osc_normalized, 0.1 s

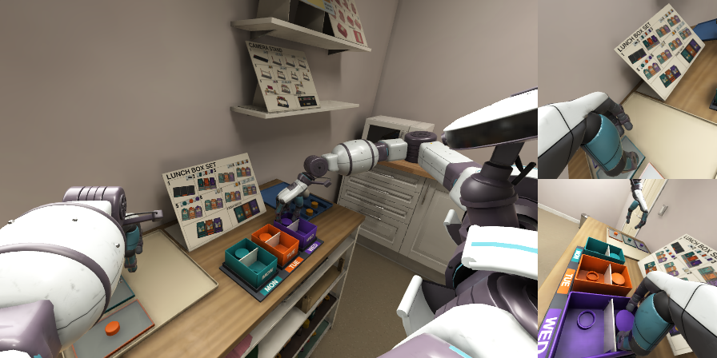R 665 -146 72, -3 4 -100, 44 90 2, 26, tips 21 26 153, 22 90 154, 9 55 81. L 754 410 155, 0 0 -100, -92 39 0, 43, tips 22 -26 153, 34 -90 155, 9 -90 154. Base. Camera 178 552 628, 60 -69 -41, -73 -68 7

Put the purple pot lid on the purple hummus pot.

[0.000, 0.001, -0.009, 0.000, 0.000, 0.000, 0.82, 0.000, 0.000, 0.000, 0.000, 0.000, 0.000, 0.000, 0.000, 0.000, 0.000, 0.000, 0.000, 0.000, 0.000, 0.000, 0.26, 0.000, 0.000, 0.000, 0.000, 0.000, 0.000, 0.000, 0.000, 0.000, 0.000, 0.000, 0.000]
